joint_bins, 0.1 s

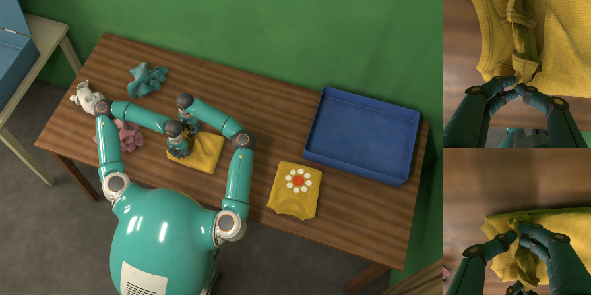R joints 134 25 -79 73 -79 91 -11, 515 103 51, 0 0 -100, -4 -100 0, 1, tips 0 -8 142, 12 10 145, -12 9 145. L joints 125 64 -71 130 -76 91 4, 383 100 52, 0 0 -100, 0 -100 0, 0, tips 0 5 142, 12 -9 145, -12 -4 144. Torso joints 288. Base. Camera -336 -416 1775, 42 18 -89, 34 -94 -3

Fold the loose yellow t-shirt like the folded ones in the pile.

127 127 127 128 127 127 128 0 128 128 128 128 128 128 128 128 128 126 129 127 129 126 127 128 0 128 128 128 128 128 128 128 128 128 128 128 128 128
